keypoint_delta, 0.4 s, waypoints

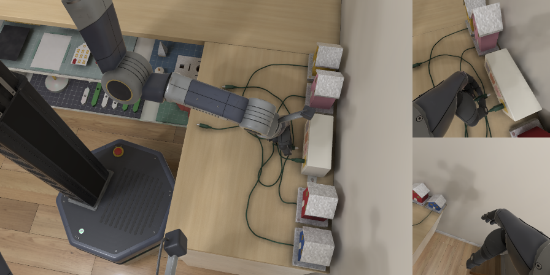R 3 639 -51, 0 100 0, 94 0 -33, 96, tips 15 -12 123, 21 106 124, 4 106 125, -13 107 122, -28 104 102. L 198 940 358, 36 81 -46, -16 -43 -89, 1, tips 18 -34 106, 19 -56 108, 7 -45 65, -10 -43 57, -21 -41 52. Base. Camera 971, -2 92 39, 100 3 0

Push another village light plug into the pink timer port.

R500500499499500501499500501 L515499498500503504499499496t500497498i501504497m500500500r500500500l500501500 B500500500
